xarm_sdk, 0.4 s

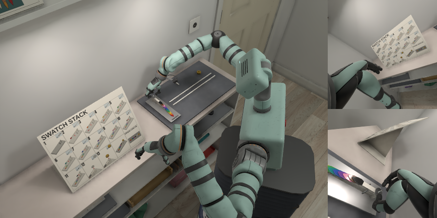R 602 -177 62, 0 0 -100, 71 71 0, 12, tips 14 22 90, 15 57 92, 6 36 61. L 421 356 329, 0 0 -100, -100 0 0, 81, tips 13 10 103, 18 -89 104, 3 -90 105. Base. Camera 235 859 1184, 19 -64 -75, -96 -29 0
right.set_servo_cartesian([601.7, -176.7, 62.1, -180.0, 0.1, 135.0])
right.set_gripper_position(131)
right.move_thumb(14.4, 21.7, 90.0)
right.move_index(14.7, 57.2, 91.7)
right.move_middle(5.7, 36.4, 61.5)
left.set_servo_cartesian([420.7, 356.2, 328.8, 179.9, -0.1, -90.0])
left.set_gripper_position(850)
left.move_thumb(12.7, 10.3, 103.3)
left.move_index(17.8, -89.0, 104.3)
left.move_middle(3.5, -89.5, 105.3)
base.move(0.0, 0.0, 0.0)

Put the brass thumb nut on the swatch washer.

right.set_servo_cartesian([601.1, -176.8, 98.6, -179.9, 0.2, 135.0])
right.move_thumb(14.4, 21.8, 90.0)
right.move_index(14.7, 57.3, 91.7)
left.set_servo_cartesian([420.2, 356.3, 329.1, 179.9, 0.0, -90.0])
